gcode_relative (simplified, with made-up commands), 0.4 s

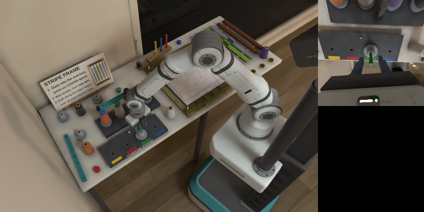R 454 351 909, 0 0 -100, -6 -100 0, 44. Base. Camera -84 731 1998, 42 -40 -82, -72 -69 -4

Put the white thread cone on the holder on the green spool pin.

G91 G1 X0.3 Y-7.3 Z41.8 A0.0 B0.0 C0.0 S63.6
